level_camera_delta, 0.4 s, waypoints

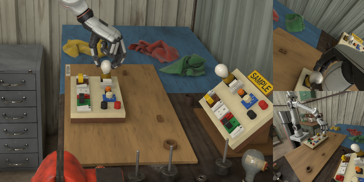R -80 630 1646, 0 100 1, 100 0 0, 36, tips 21 37 176, 34 94 178, 9 94 177, -14 60 80, -31 59 72. Base. Camera 755, 2 41 91, 100 -6 0

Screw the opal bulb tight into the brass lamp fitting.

R499501500498560500485t502512498i499492498m500495498r500500500l501500500 B500500500
